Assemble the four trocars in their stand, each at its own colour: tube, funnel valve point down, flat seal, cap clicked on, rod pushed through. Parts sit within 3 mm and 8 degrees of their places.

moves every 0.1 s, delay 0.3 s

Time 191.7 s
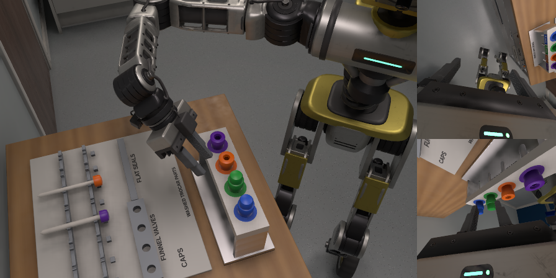C551 R501681378556579473530511595037e473648464 L609635357500600500407500537110e679595365

R466511509501493518500
R466511508501493519500
R466512508502494519500
R466513509502494518500
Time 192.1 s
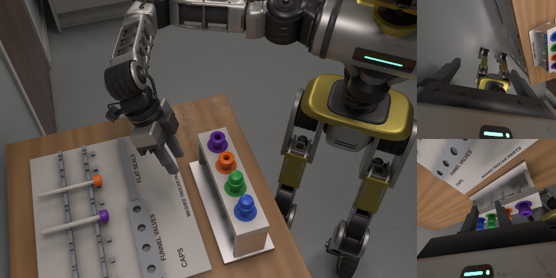C551 R486686382535592480516515598037e473647464 L609635357500600500407500537110e679594365

R466513509501493518500
R466514509501493519500
R466515508502493519500
R466515508502493518500
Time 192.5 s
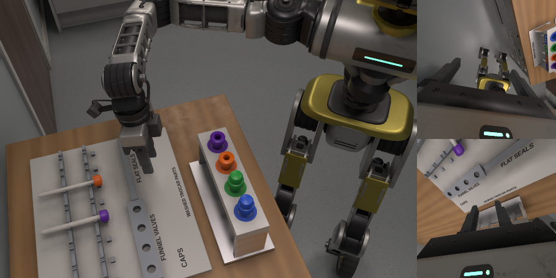C551 R471691386511598484502516599037e473647465 L609635357500600500407500537110e679594365

R466515508501493518500
R467516508501493519500
R467518508502493519500
R468520508501493519500
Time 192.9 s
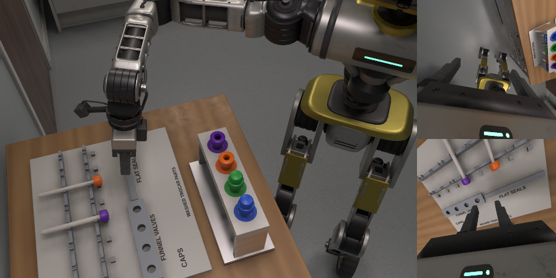C551 R457697389486598486487512598037e474647468 L609635357500600500407500537110e679594365

R471521508501494518500
R479519506501495515500
R487516503501496511500
R494510501
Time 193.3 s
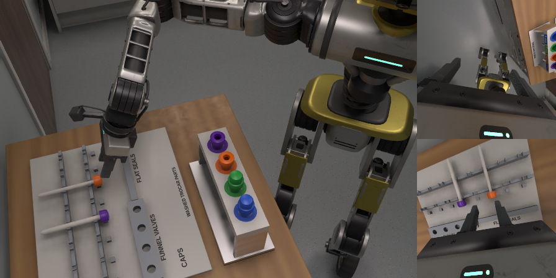C551 R443705393460591485475505597037e475647471 L609635357500600500407500537110e679594365

hold
hold
hold
hold
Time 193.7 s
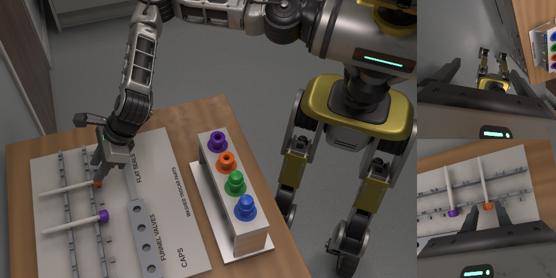C551 R438711394450585484470500595037e475648472 L609635357500600500407500537110e679594365

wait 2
R500509500
R500518500
R500522500500500501500
R500520500
R500515500
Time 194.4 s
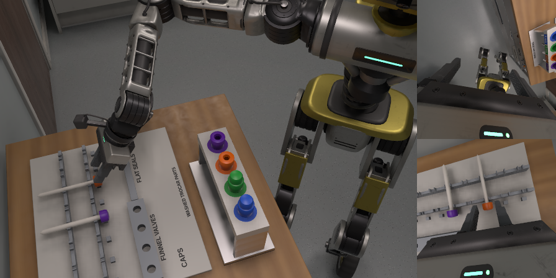C551 R438713394450585484470500595037e475648472 L609635357500600500407500537110e679594365

R500509500
R500505500
hold
hold
